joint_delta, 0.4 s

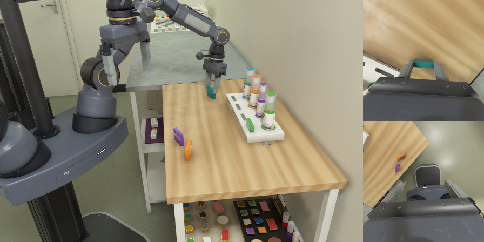R joints -48 30 1 74 -13 92 50, 373 56 309, 0 0 -100, 0 -100 0, 110. L joints 74 29 22 79 -22 68 -164, 271 609 42, -8 -16 -98, -90 44 0, 53. Torso joints 503. Base. Camera 920 -453 564, -54 69 -48, 81 59 -5

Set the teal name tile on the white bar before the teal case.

R500500500500500501500500 L500491498503508497520490 B500500500
